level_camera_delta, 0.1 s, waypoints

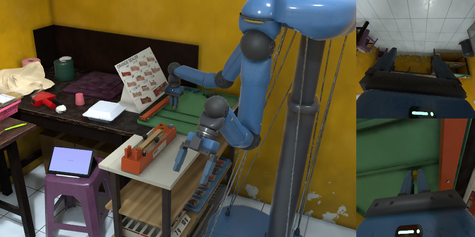R -7 900 1958, 0 100 0, -90 0 43, 15. L 50 674 960, -35 82 -44, 78 0 -62, 94. Base. Camera 932, 1 45 89, 100 -2 0

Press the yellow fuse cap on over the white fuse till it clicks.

R492461463500500500485 L501500500500501499500 B500501500
